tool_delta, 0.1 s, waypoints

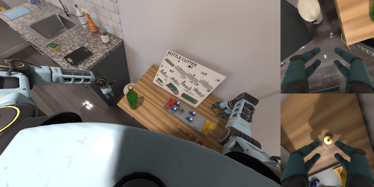R 588 702 198, 0 100 0, 39 0 -92, 38, tips 19 -27 131, 19 27 131, -19 27 131, -19 -27 131. L -246 672 331, 0 100 0, 53 0 -84, 33, tips 19 25 131, 19 -25 131, -19 -25 131, -19 25 131. Base. Camera 744, 0 90 45, 100 0 0

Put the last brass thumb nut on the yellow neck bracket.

R502502509500499500499i500500500r500499500 L500499500500500498501t500501500i500500500m500501500r500500500 B500500500
